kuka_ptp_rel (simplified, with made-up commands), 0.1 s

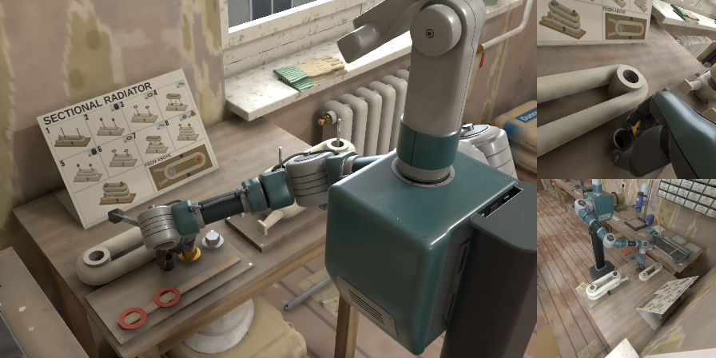R joints 61 -7 -87 58 26 -93 128, 602 116 20, 16 10 -98, 56 -83 0, 18, tips 15 23 125, 15 67 126, 6 44 74, -10 40 65, -22 39 59. Torso joints 732. Base. Camera -291 550 941, 62 -52 -59, -65 -76 -1

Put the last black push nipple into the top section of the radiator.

PTP_REL {A1 0.04, A2 0.09, A3 0.04, A4 0.23, A5 0.02, A6 -0.14, A7 0.01}
GRIP(2.0)
SET_thumb({thumb_x 0.0, thumb_y 1.5, thumb_z -0.5})
SET_index({index_x 0.1, index_y -1.7, index_z -0.6})
